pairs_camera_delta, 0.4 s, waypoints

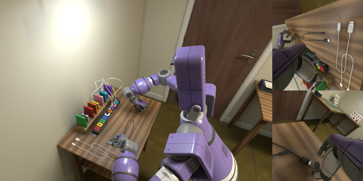R 35 156 1349, -5 75 66, 100 3 5, 13, tips 18 27 106, 18 67 108, 6 43 74, -10 40 66. L -154 307 1007, -87 11 48, -48 7 -88, 20, tips 15 -29 125, 24 -64 125, 6 -64 125, -10 -40 66. Base. Camera 1049, 8 -74 -66

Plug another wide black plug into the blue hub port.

R: position x=-5 y=+25 z=+40 rotation rx=-0.2 ry=+0.8 rz=+0.2 grip=-1 thumb thumb_x=+0 thumb_y=+0 thumb_z=+0 middle middle_x=+0 middle_y=+0 middle_z=+0 ring ring_x=+0 ring_y=+1 ring_z=-1 | L: position x=+0 y=+0 z=+0 grip=-1 thumb thumb_x=+0 thumb_y=+0 thumb_z=+0 index index_x=+0 index_y=+0 index_z=+0 middle middle_x=+0 middle_y=+0 middle_z=+0 ring ring_x=+0 ring_y=+0 ring_z=+0
